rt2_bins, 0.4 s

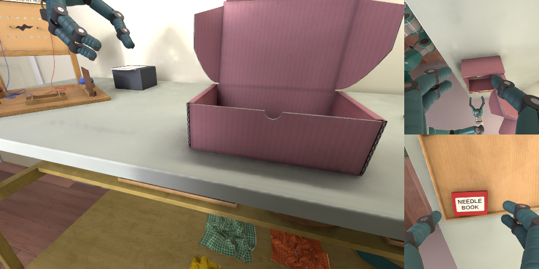R 463 -413 852, -1 0 -100, 98 -18 -1, 92, tips 0 -55 145, 12 54 147, -12 54 146. L 482 283 937, -1 -64 -77, 98 -14 10, 59, tips 0 39 146, 12 -38 147, -12 -38 147. Base. Head 17 25. Camera 183 27 936, 86 26 -43, 29 -96 0

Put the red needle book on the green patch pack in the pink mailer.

0 125 130 99 128 128 130 81 128 127 128 128 128 128 128 127 128 128 128 128 128 128 128 134 128 128 128 128 128 128 128 128 128 128 128 128 128 128
